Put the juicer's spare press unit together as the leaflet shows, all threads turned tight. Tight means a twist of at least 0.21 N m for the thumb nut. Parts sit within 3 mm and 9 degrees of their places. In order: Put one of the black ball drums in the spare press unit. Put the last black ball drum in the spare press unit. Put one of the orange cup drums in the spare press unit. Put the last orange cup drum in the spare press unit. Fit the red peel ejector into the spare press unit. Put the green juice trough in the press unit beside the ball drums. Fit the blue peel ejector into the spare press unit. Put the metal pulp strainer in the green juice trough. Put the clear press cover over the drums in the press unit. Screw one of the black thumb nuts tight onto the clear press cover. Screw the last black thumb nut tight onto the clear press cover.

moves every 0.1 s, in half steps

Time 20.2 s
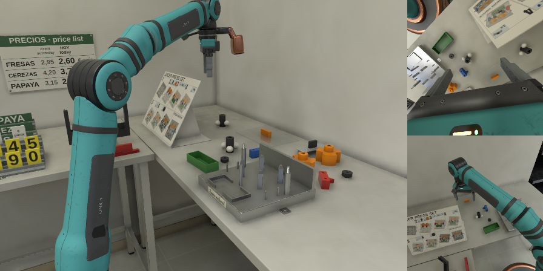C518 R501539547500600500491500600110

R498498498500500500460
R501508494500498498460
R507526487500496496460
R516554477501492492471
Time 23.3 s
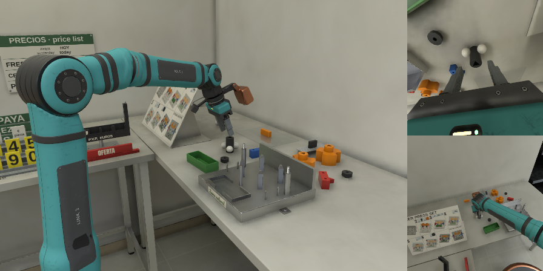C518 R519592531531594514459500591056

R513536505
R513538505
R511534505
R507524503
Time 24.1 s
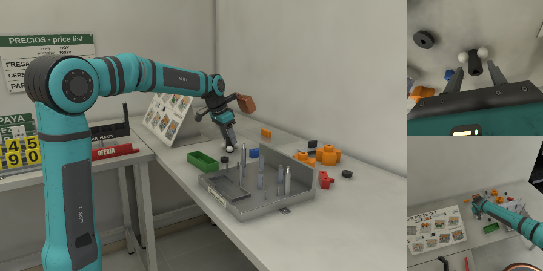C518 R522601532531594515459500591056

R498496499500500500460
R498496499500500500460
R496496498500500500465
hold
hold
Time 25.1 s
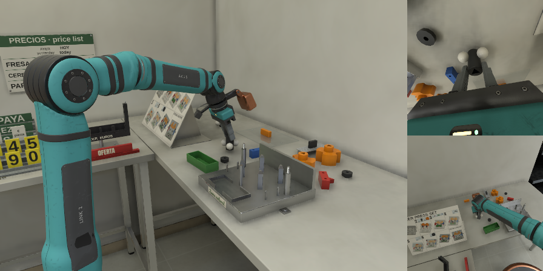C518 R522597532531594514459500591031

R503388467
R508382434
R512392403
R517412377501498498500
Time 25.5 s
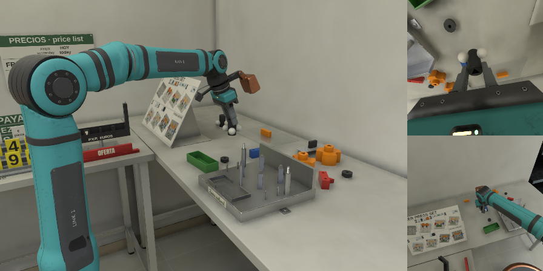C518 R524578521531594515459499591031

R519428362
R519446356
R522458353498498499500
R521464350
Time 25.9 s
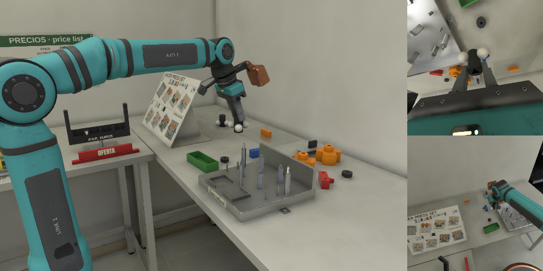C518 R527569497531594516457499590031

R522466348498496499500
R521468348
R522470348
R521476347498498499500
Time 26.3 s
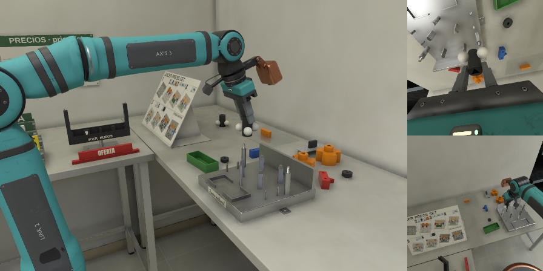C518 R531564472531594516456499590031

R521486347
R520506355
R520526368
R514554400
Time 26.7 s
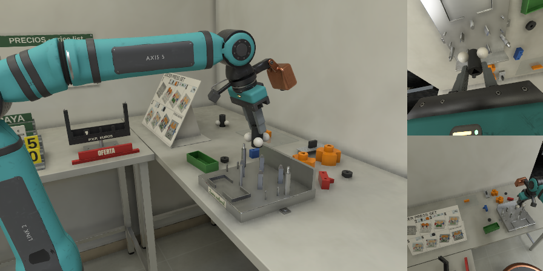C518 R535566448531594517455499589031

R509572434
R503570466
R501554487
R499530497500498500500
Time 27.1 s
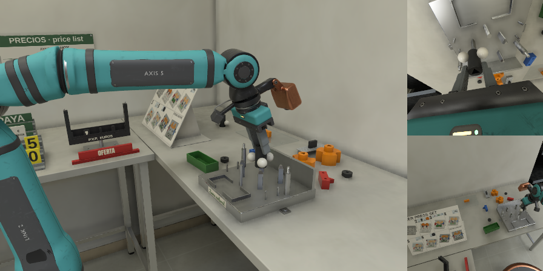C518 R536577442531594516455500589031

hold
R498502499
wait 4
R499498502
hold
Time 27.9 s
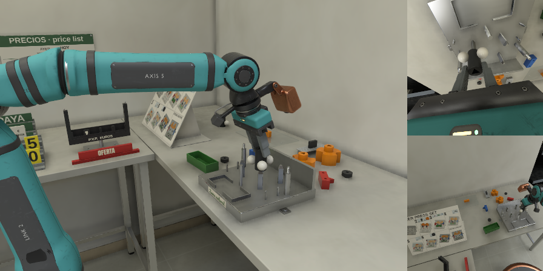C518 R536578442530594516454499589031

hold
hold
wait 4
R497504501
R496510503
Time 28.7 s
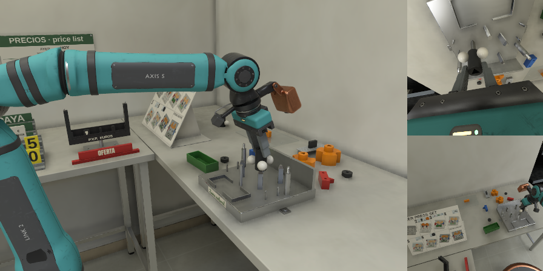C518 R536579442530594516454499589031

R496516503
R496518500
R496522498
R496528498
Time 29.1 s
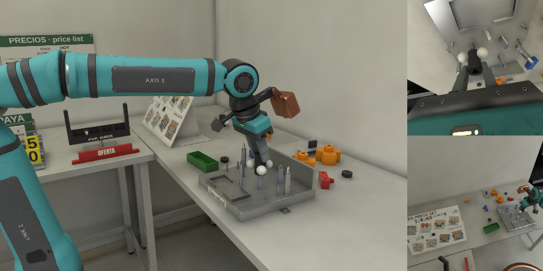C518 R535582442531594516454499589031

R498538499
R497546501
R497548501499500502500
R498542499
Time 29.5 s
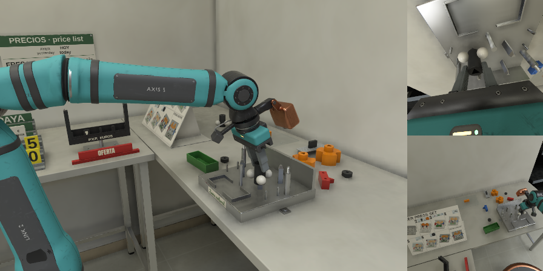C518 R535590442530594516454499589031

R498532499
R498520499
hold
hold
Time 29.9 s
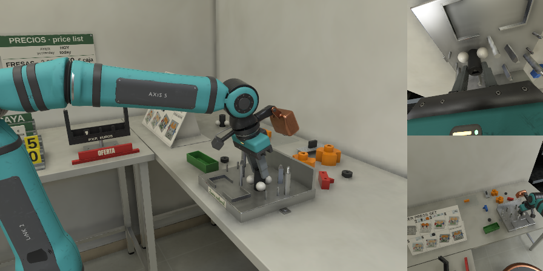C518 R535594442530594516454499589031

hold
R498498499500500500510
hold
hold
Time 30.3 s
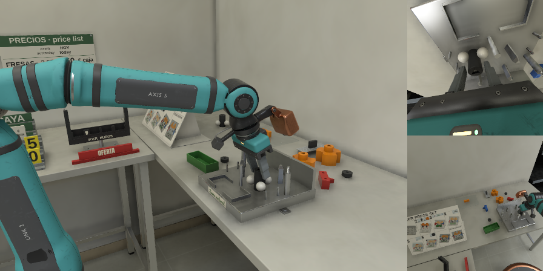C518 R535594442530594516454499589041

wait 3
R497476501
R498450504
R496422522501498498500
R495412547501496498500
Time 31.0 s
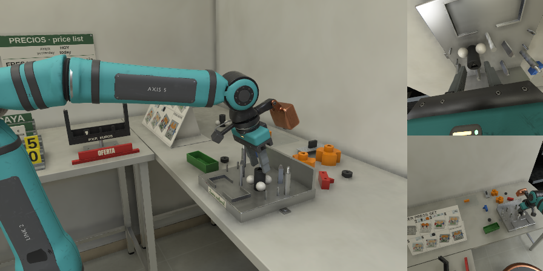C518 R535587443530594516454499589041

R493422585501488498500
R492440616502482496515
R492466637503474495500
R490484645506470494500
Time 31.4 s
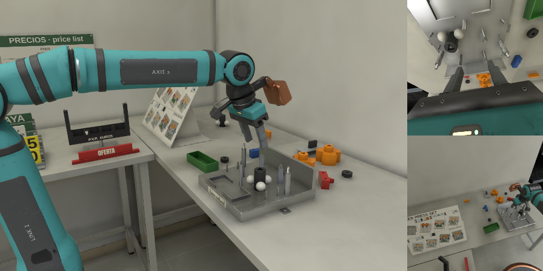C518 R535577457530593518448500585056

R488498646506468494500
R489506645506466494500
R488510644506464495500
R489512642507462495500
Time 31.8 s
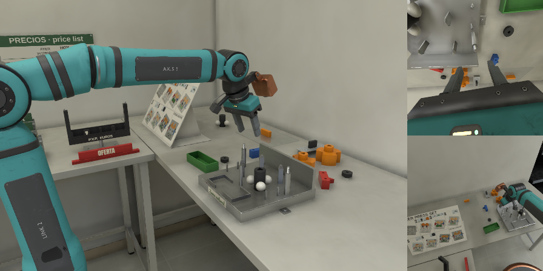C518 R533577484529592527431501573056

R489512640510460495500
R488512640510458496500
R488512638509458495500
R488510638509458495500
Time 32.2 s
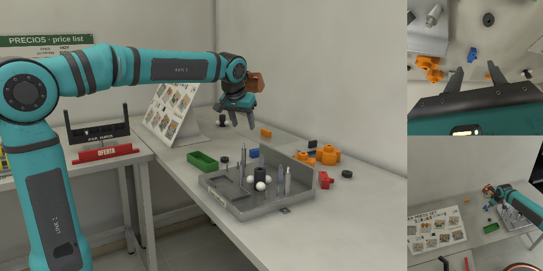C518 R531579508524590537416500554056

R487512637509458496500
R489510637510458496500
R488510636510458497500
R488510636512458497500
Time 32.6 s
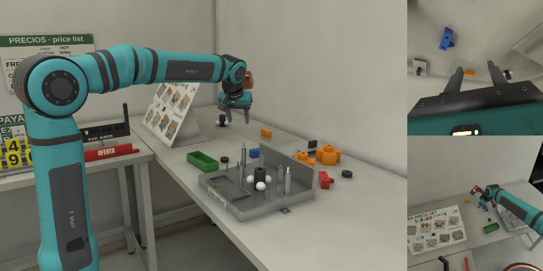C518 R529581532516588545405501533056

R487512634512458497500
R485512633512458498500
R486510634510458499500
R486510635510458500500
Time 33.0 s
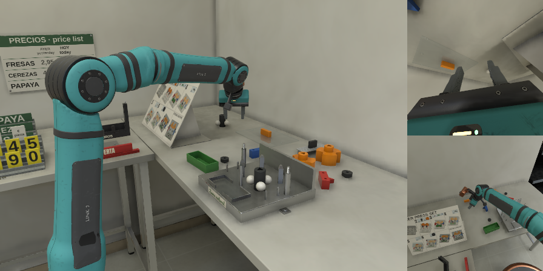C518 R527583555505585553400501509056

R487510637510460501500
R487512639510462501500
R486512640510464502500
R485512640508464502500
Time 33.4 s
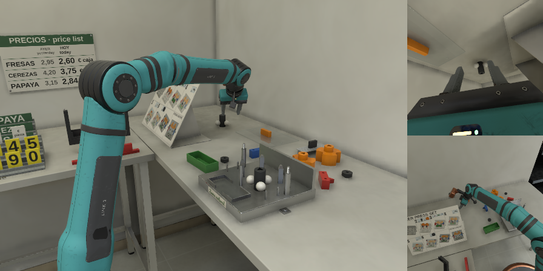C518 R525585575494582556401500489056

R486514639508468503500
R483516639508470503500
R486518628508476501500
R486520612506480501500
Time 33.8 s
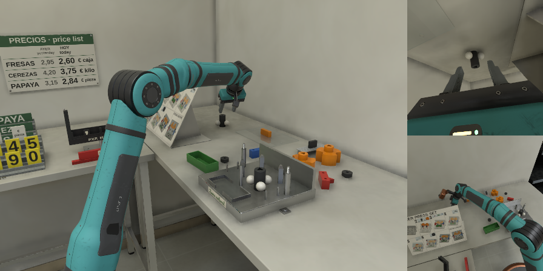C518 R522589602481580557405500468056

R488518582
R488518553
R491510527502498501500
hold
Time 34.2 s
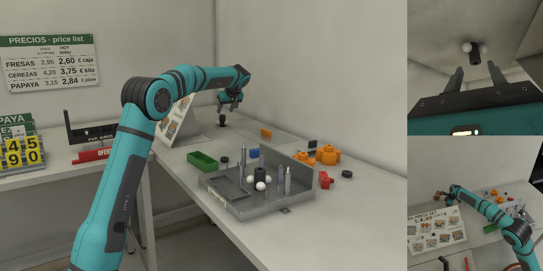C518 R521592614478579557407500463056

hold
hold
R499498497
hold
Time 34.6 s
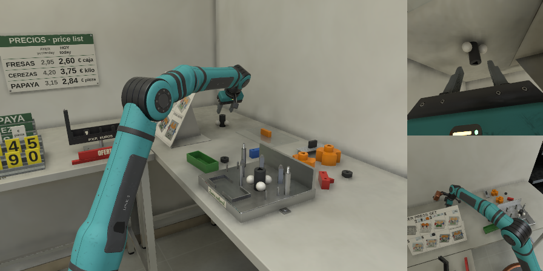C518 R521593614477579557407500463056

hold
R499496496
hold
hold
hold
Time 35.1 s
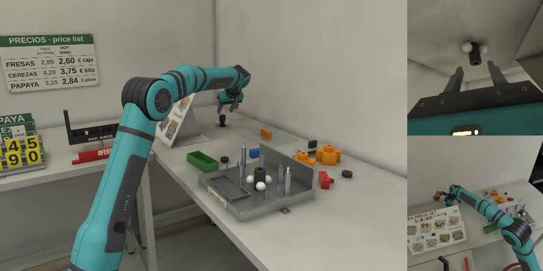C518 R521593614477579557407500463056

hold
R494508504
R489518513
R487530521
R486534525
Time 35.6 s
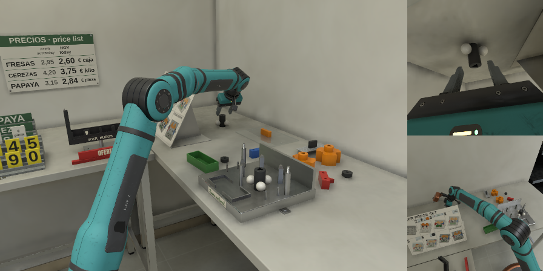C518 R520596616477579557407500463056

R489530522
R490522518
R493510508
hold
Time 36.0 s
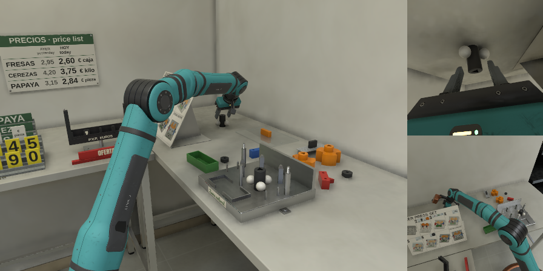C518 R518600619477579557407500463056

R498498499
R499496497500500500460
R499496497500500500460
R499496497500500500460
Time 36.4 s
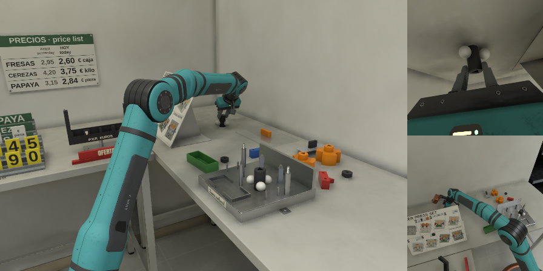C518 R518601619477579557407500463031

R499496497500500500490
R498496499500500500490
R499496497500500500490
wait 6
R496494499
hold
hold
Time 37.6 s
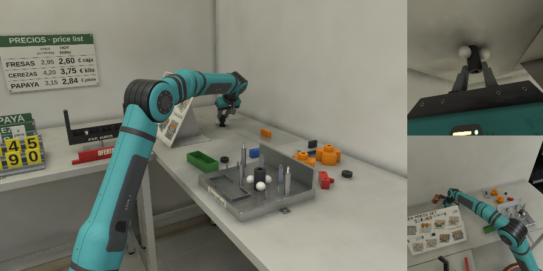C518 R518600619477579557407500463031

R499474496
R499450489
R501420466503502499500
R499404439503506499500
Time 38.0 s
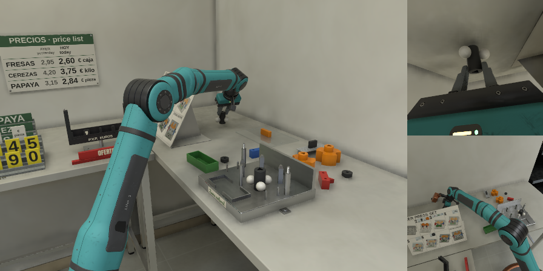C518 R518595618477579557407500463031

R500408403503512499500
R502422381500516500500
R505444366498518499500
R505458360498520499500
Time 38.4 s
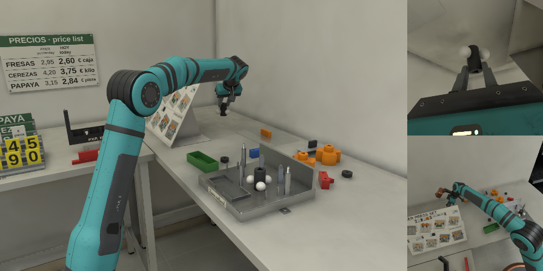C518 R519581600482578559404500471031

R503470359498524500500
R504476356500526500500
R503480356500528500500
R505480357500528500500
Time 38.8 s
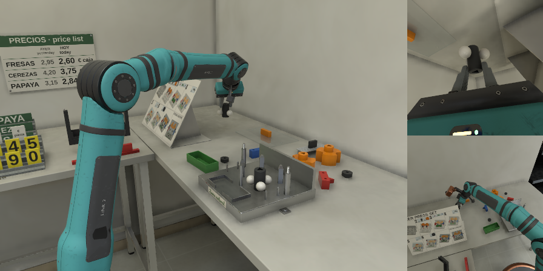C518 R520577576491578561401500485031

R505480360498528500500
R505480360498530500500
R505480360498530500500
R505480358500530498500
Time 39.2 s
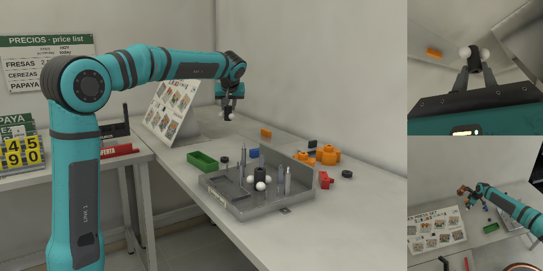C518 R521574553501579562400499502031

R507480357500530498500
R505480358500530498500
R505480359498530500500
R504480358498530500500
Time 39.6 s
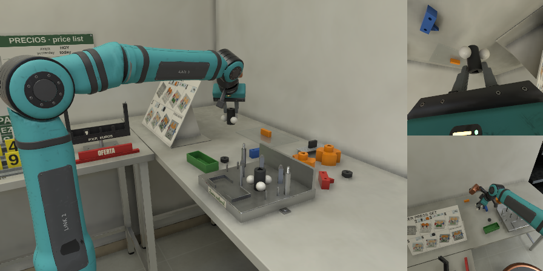C518 R522571529512578561402500520031

R506480358498530501500
R506480356500530500500
R506480356499528498500
R503480354499526498500
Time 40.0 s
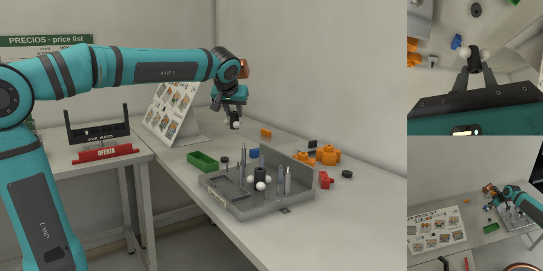C518 R524569508521578558406499534031

R503482353497526499500
R504488352498524501500
R504498354498522501500
R504510358497518499500
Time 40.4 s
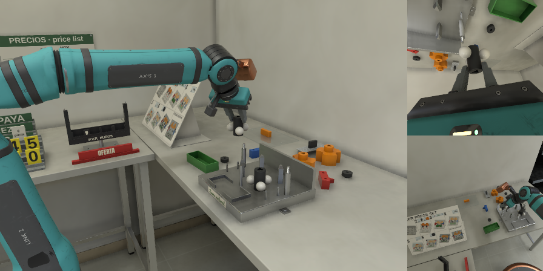C518 R524566483529578555412499548031

R503530379499514498500
R503546404
R503552442
R500544470498502501500
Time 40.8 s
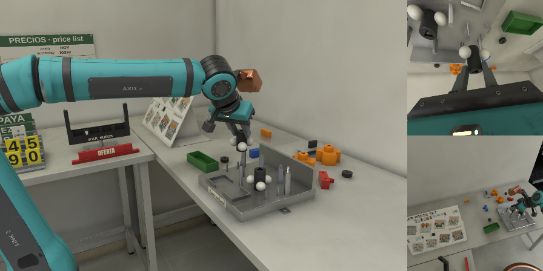C518 R525573463534578552416500554031

R500526490
hold
hold
hold
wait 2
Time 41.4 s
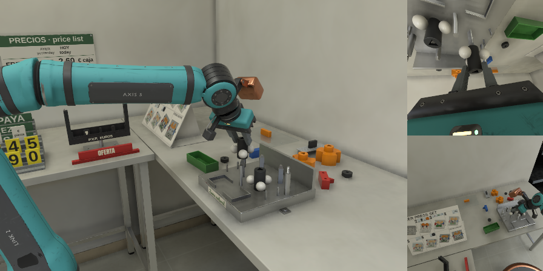C518 R525577461533579552416500555031

R498498501
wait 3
R497498500
hold
hold
R498504501
R497510502
R497516502
